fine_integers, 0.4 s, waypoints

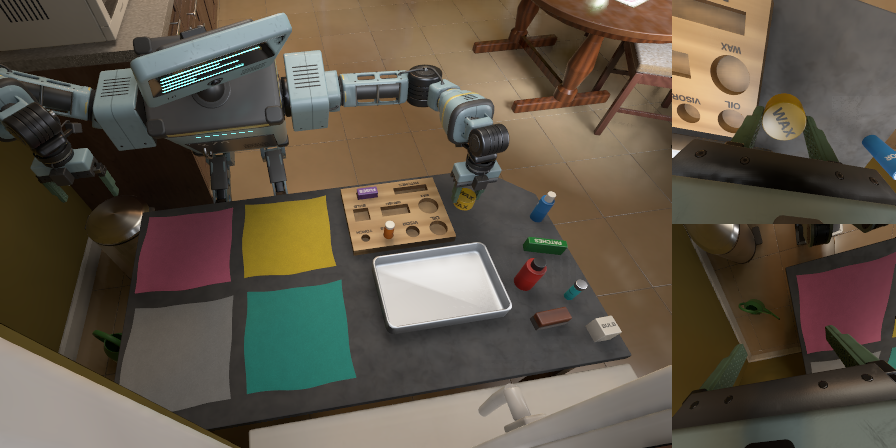R 369 -320 212, 0 0 -100, 0 100 0, 110. L 433 647 83, -1 1 -100, -1 100 1, 55. Base. Camera 1065 190 925, -58 8 -81, 16 99 -1
36942,-31987,21249,-4,-31414,-2,11000,43335,64694,8256,90,-31362,-106,5484,0,0,0

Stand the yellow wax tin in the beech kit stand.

36939,-31990,21249,-3,-31418,-1,11000,41653,58523,8161,100,-31436,-12,5196,-1,1,1
